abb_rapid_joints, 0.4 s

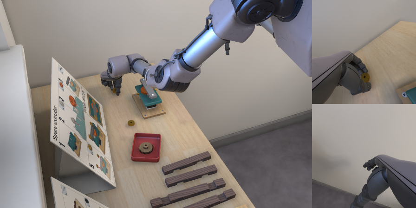R joints 30 -15 62 161 56 -171, 636 -9 973, 0 0 -100, 100 0 0, 96, tips 15 -12 123, 26 105 124, 5 106 125, -16 106 122, -40 102 103. L joints 19 23 51 22 -36 1, 542 514 865, 1 1 -100, -97 -26 -1, 28, tips 15 -23 125, 22 -66 126, 5 -67 125, -11 -40 66, -27 -38 60. Torso joints 719. Base. Camera -570 559 1720, 75 -15 -65, -20 -98 0
T_ROB_R: MoveAbsJ [30.0,-15.4,61.6,161.4,55.8,-171.2], vmax, fine, tool0;
T_ROB_R: g_MoveTo 96.0;
T_ROB_R: Set_thumb [15.0,-12.1,123.1];
T_ROB_R: Set_index [25.9,105.4,124.4];
T_ROB_R: Set_middle [5.0,106.3,125.3];
T_ROB_R: Set_ring [-16.1,106.2,121.7];
T_ROB_R: Set_little [-39.7,102.0,103.2];
T_ROB_L: MoveAbsJ [19.5,22.8,51.3,21.7,-35.8,0.9], vmax, fine, tool0;
T_ROB_L: g_MoveTo 28.3;
T_ROB_L: Set_thumb [14.7,-23.4,124.5];
T_ROB_L: Set_index [22.2,-66.2,125.7];
T_ROB_L: Set_middle [5.0,-67.2,125.4];
T_ROB_L: Set_ring [-11.3,-40.3,65.9];
T_ROB_L: Set_little [-27.1,-37.7,59.6];
Set_torso [719.5];
Set_base [0.0,0.0,0.0];

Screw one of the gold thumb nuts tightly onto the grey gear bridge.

T_ROB_L: MoveAbsJ [19.4,22.8,51.3,21.6,-35.7,0.9], vmax, fine, tool0;
T_ROB_L: g_MoveTo 6.4;
T_ROB_L: Set_thumb [14.7,-27.0,124.6];
T_ROB_L: Set_index [21.9,-61.1,126.0];
T_ROB_L: Set_middle [5.0,-58.9,125.4];
T_ROB_L: Set_ring [-11.4,-40.2,65.6];
Set_base [0.1,0.0,0.0];
